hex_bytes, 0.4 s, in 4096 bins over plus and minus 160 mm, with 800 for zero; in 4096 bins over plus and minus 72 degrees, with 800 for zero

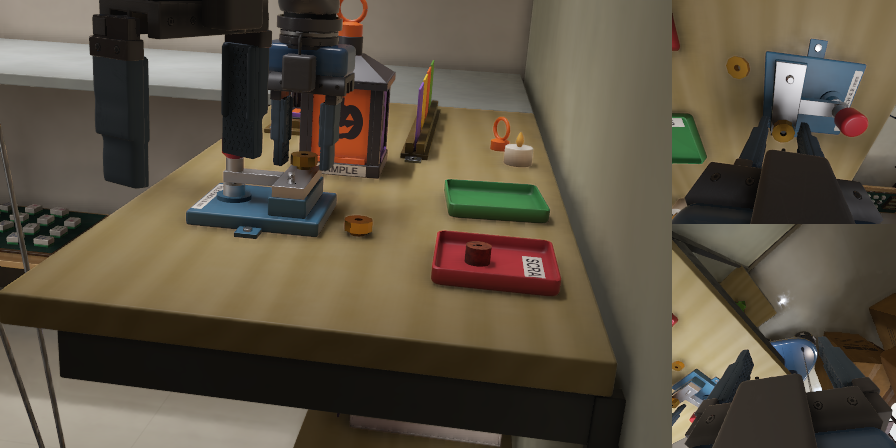R -87 123 521, 0 100 0, -56 0 -83, 94. L -25 217 920, 0 100 0, -97 0 23, 42. Camera 280, 1 31 95, 100 -5 0

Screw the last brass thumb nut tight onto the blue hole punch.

8008008008008008000008A57396B28048024888E4
